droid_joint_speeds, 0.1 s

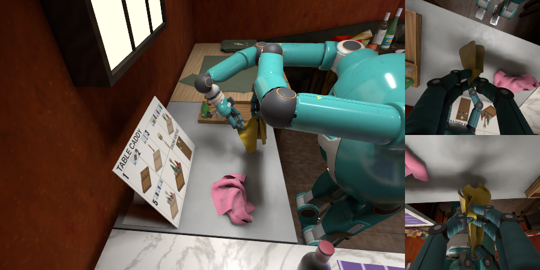R joints 101 32 -82 61 124 -107 142, 441 -63 155, -61 0 -79, 0 -100 0, 0, tips 0 -6 145, 12 7 145, -12 4 146. L joints 108 27 -69 101 -88 95 -157, 380 -67 212, 10 0 -100, -27 96 -2, 0, tips 0 4 146, 12 -9 146, -12 -7 148. Torso joints 463. Base. Camera 484 719 711, 11 -78 -61, -99 -11 -4

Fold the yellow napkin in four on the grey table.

[-0.03, 0.04, 0.03, 0.04, 0.05, -0.02, -0.01, 1.00, 0.000, 0.000, 0.000, 0.000, 0.000, 0.000, 0.000, 0.000, 0.000, 0.14, 0.03, -0.11, 0.42, -0.41, -0.01, 0.40, 1.00, 0.000, 0.000, 0.000, 0.000, 0.000, 0.000, 0.000, 0.000, 0.000, 0.000, 0.000, 0.000, 0.00]
